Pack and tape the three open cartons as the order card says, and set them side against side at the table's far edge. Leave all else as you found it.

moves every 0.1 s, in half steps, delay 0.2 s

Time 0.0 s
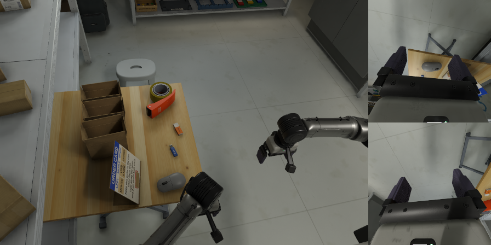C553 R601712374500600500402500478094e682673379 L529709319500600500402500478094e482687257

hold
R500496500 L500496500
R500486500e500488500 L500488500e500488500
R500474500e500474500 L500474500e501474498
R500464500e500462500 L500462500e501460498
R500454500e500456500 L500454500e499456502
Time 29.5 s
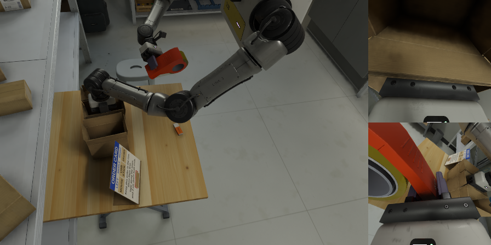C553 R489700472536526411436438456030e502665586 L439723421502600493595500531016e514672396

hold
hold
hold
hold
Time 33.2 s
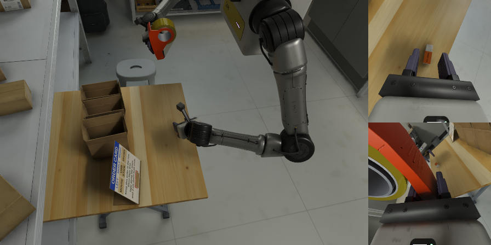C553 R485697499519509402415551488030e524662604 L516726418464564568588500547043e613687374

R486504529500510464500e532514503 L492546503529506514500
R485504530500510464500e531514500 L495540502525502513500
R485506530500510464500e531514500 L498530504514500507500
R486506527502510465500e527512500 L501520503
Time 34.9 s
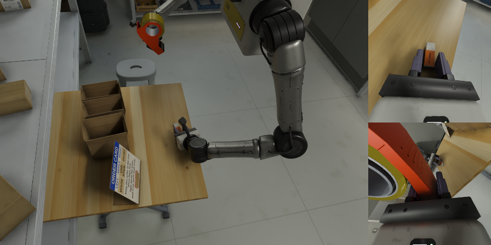C553 R481699509510505401442581498030e534667605 L515738419461544581590500543029e610691380

hold
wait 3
R493502514501506485500e512504499 L500490500
R487506525503508472500e521508499 L500478500496500498500
R491504518502506479500e516506499 L496454503477502488500
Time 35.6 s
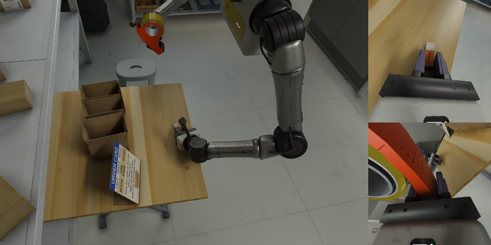C553 R481699509510505401442581498030e534667605 L515738419461544581590500543020e610691380

R497500505 L490430506458502481500
L471412508454504481500e452488453
L452406516457506483500
L438408529464508486500
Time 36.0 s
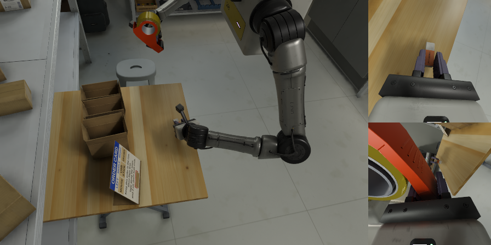C553 R479700512507505400454589501030e537668605 L514726420467564570591500542020e609687373

L429416538470508489500
L424424544474508489500
L417432548476506490500
L411442551479504492500
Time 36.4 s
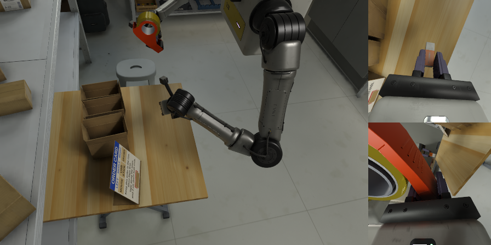C553 R479699512507505400454589501030e537668605 L500707426478583552593502536020e586690369

L407452556481504493500
L403460554483504494500
L398468547483502494500
L392478537485502495500
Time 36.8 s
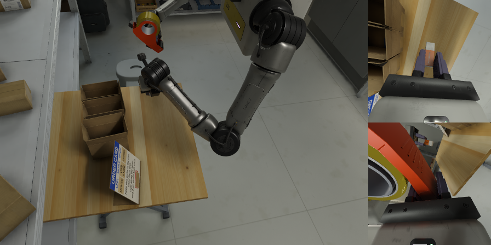C553 R479699512507505400454589501030e537668605 L481695437485591539594501533020e553691379

L385484527485502495500
L384490513487502495500
L381496500486504497500
L379500490486504497500
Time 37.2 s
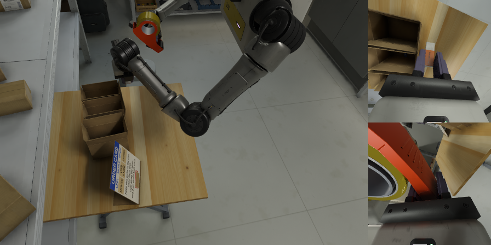C553 R479699512507505400454589501030e537668605 L457691445491596528595500531020e527682391

L388502486488502496500
L431502490492500498500
L476502494e486480502
hold
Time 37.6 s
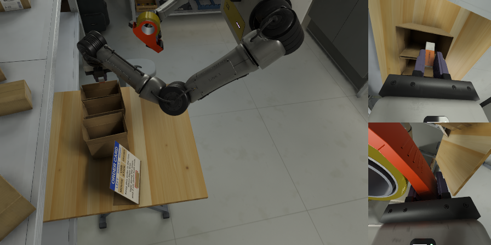C553 R479699512507505400453589501030e537668605 L433690443495598519596499529020e509667401

hold
hold
hold
R496498500 L497502501
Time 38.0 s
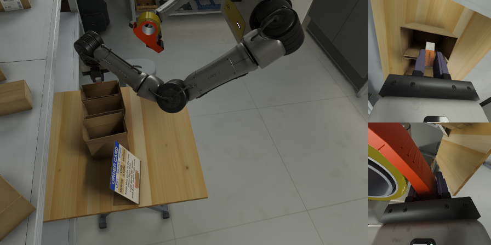C553 R479700512507505400454589501030e537668605 L432691443494598518596500529020e507664401

R497498501
hold
L497498501
hold
